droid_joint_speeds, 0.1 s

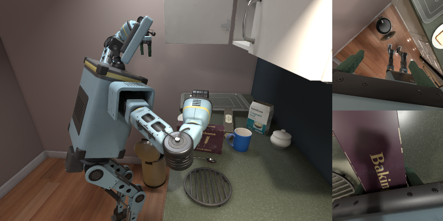R joints 12 81 23 133 -90 104 -91, 321 -412 984, 0 -1 -100, 75 66 0, 66. L joints 166 44 -98 92 -50 115 -125, 395 252 1306, 0 0 -100, 0 -100 0, 110. Torso joints 430. Camera -198 -950 1475, 48 77 -42, 84 -54 -2

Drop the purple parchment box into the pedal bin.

[-0.01, 0.00, -0.03, -0.01, -0.02, -0.02, -0.01, 0.40, -0.01, 0.00, 0.00, -0.01, -0.01, 0.00, -0.01, 0.00, 0.000]
